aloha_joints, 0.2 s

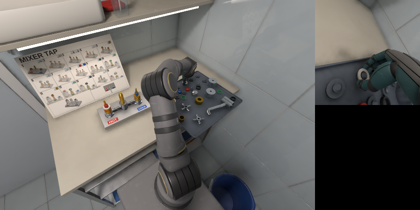R joints 11 44 -48 87 49 29 -21, 459 -401 18, 0 0 -100, 57 -82 0, 26, tips 13 20 105, 20 58 105, 6 59 105. Torso joints 463. Base. Head -34 50. Camera 3 114 591, 53 -36 -77, -56 -83 0
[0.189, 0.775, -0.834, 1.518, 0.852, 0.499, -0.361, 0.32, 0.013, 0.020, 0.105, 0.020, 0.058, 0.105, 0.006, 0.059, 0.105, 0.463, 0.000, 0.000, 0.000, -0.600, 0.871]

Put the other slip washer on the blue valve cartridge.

[0.186, 0.772, -0.839, 1.516, 0.848, 0.505, -0.357, 0.13, 0.013, 0.028, 0.103, 0.019, 0.055, 0.105, 0.005, 0.056, 0.105, 0.463, 0.000, 0.000, 0.000, -0.602, 0.872]
